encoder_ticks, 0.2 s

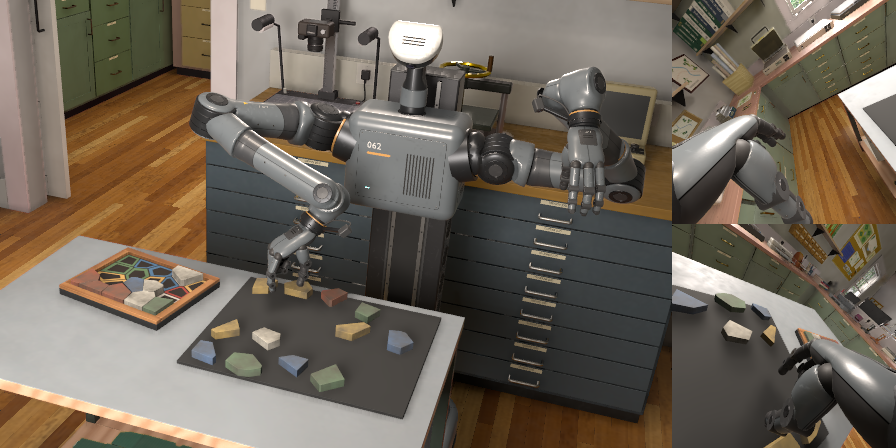R joints 88 69 -92 133 -121 97 -49, 410 -180 73, 4 -3 -100, 67 -74 5, 35, tips 17 11 123, 27 82 125, 6 44 75, -13 40 66. L joints -14 84 64 134 91 -108 48, 370 401 384, 0 0 -100, -96 -29 0, 96, tips 17 13 122, 29 -106 123, 6 -107 125, -18 -107 121. Torso joints 605. Base. Camera 1947 373 990, -87 -25 -42, -30 95 6
3044,2836,1007,3560,669,3156,1496,35,17,11,123,27,82,125,6,44,75,-13,40,66,1892,3002,2777,3570,3087,821,2599,96,17,13,122,29,-106,123,6,-107,125,-18,-107,121,605,0,0,2048

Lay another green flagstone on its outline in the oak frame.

3052,2695,1035,3536,685,3193,1526,35,17,11,123,27,82,125,6,44,75,-13,40,66,1892,3001,2777,3569,3087,821,2599,96,17,13,122,29,-106,123,6,-107,125,-18,-107,121,605,0,0,2048
